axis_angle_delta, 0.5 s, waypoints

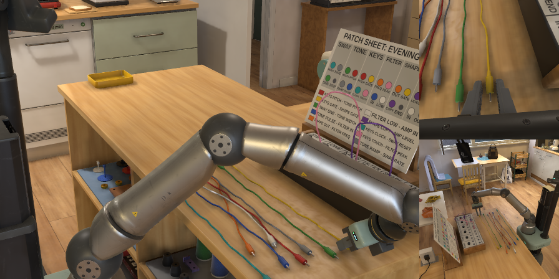R 514 -241 16, 2 71 -70, 100 -3 0, 21. Base. Camera -234 -982 677, 45 80 -39, 87 -49 0

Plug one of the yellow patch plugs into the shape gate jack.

position: 0.1 0.2 -0.2; rotation: -0.65 0.74 0.18 0.1; gripper: 0.0
base: 0.0 0.0 0.0
